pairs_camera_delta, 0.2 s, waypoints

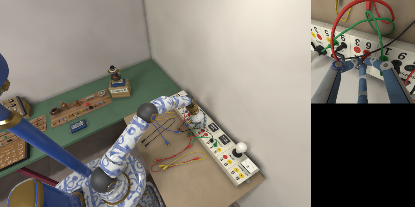R 317 156 1065, 49 68 55, -6 -60 80, 10, tips 0 -13 146, 10 6 146, -12 5 147. Base. Camera 1052, -10 -64 -76

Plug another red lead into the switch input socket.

position x=-2 y=-3 z=-3 rotation rx=+0.1 ry=+0.0 rz=+0.0 grip=+16 thumb thumb_x=+0 thumb_y=-7 thumb_z=+0 index index_x=+9 index_y=+5 index_z=+0 middle middle_x=-4 middle_y=+4 middle_z=+0 | base forward=+0 left=+0 turn_left=+0.0
